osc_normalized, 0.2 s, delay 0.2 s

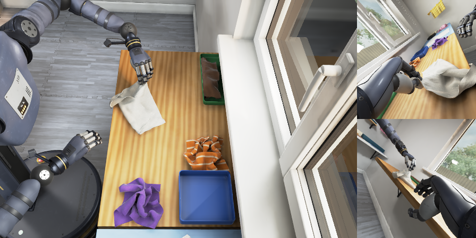R 300 -9 779, 45 55 -70, 45 54 71, 45, tips 14 17 124, 21 77 125, 4 77 125, -13 77 122, -28 79 109. L 477 263 841, 22 -50 -84, -33 77 -54, 0, tips 12 -47 121, 22 -51 125, 5 -56 126, -12 -44 120, -28 -49 110. Base. Camera 577 -668 1846, 4 59 -80, 100 0 5

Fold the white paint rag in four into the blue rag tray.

[0.000, 0.000, 0.000, 0.000, 0.000, 0.000, 0.06, 0.000, 0.000, 0.000, 0.000, 0.000, 0.000, 0.000, 0.000, 0.000, 0.000, 0.000, 0.000, 0.000, 0.000, 0.000, 0.003, 0.002, 0.002, 0.000, 0.000, 0.000, 1.00, 0.000, 0.000, 0.000, 0.000, 0.000, 0.000, 0.000, 0.000, 0.000, 0.000, 0.000, 0.000, 0.000, 0.000, 0.000, 0.000, 0.000, 0.000]
